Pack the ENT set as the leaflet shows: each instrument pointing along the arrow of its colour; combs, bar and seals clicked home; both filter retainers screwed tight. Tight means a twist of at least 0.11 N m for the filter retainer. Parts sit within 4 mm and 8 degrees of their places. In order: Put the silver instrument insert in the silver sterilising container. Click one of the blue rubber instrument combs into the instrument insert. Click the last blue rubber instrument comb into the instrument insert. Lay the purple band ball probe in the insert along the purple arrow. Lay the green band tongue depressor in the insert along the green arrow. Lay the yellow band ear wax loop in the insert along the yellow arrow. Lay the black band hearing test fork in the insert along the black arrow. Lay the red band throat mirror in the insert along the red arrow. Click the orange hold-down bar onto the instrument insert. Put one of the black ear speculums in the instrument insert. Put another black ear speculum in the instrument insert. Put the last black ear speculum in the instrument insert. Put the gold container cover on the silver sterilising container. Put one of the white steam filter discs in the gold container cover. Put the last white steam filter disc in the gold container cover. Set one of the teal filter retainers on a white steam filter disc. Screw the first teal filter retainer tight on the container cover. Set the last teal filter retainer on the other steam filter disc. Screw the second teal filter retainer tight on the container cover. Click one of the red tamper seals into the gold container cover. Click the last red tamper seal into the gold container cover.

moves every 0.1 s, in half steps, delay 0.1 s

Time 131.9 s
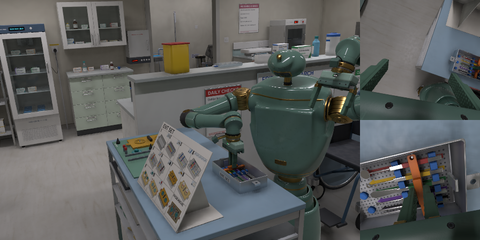C517 R558660578501600499461501592013e509616631 L623576501461589477450500586110e704567513

hold
hold
R502502501
R502508501
R500512500
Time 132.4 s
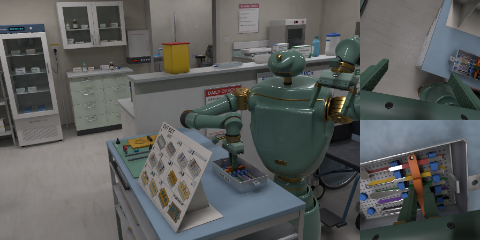C517 R558661578501600499461501592013e509617631 L623576501461589477450500586110e704567513

R500516500
hold
hold
R502508501
R502504501
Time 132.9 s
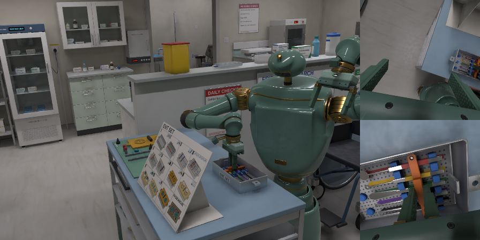C517 R558661578501600499461501592013e509617631 L624576501461589477450500586110e704567513

R502500501
R500496503
hold
hold
R502496501
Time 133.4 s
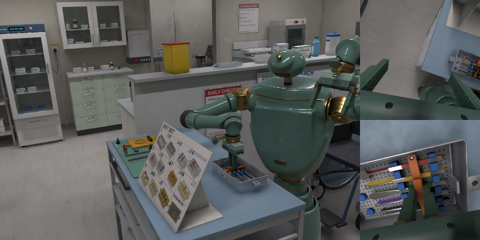C517 R558661578501600499461501592013e509617631 L623576501461589477450500586110e704567513

hold
hold
R502498501
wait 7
R502498501500500500510
hold
hold
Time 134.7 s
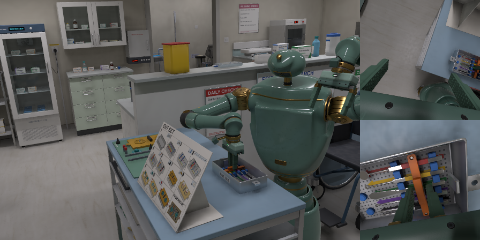C517 R558661578501600499461502592023e509617631 L623576501461589477450500586110e704567513

hold
hold
R500500500
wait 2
R499498502
R500486503
R497468503
R487442510
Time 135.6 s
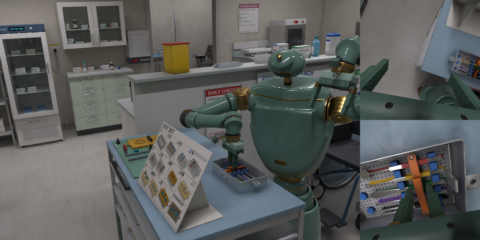C517 R558659578501600499461501592023e509616631 L623576501461589477450500586110e704567513

R471422523500500500515
R445420546500498500500
R424430565
R412442578500498500500
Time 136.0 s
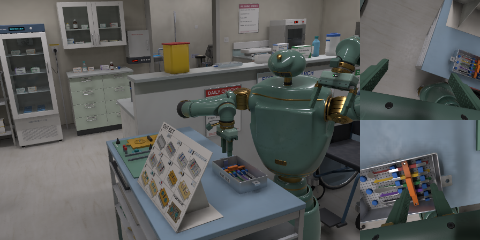C517 R550645585501600498460502592038e506605638 L623576501461589477450500586110e704567513

R406452581
R402464583503498500500
R400472586503496500500
R398482588
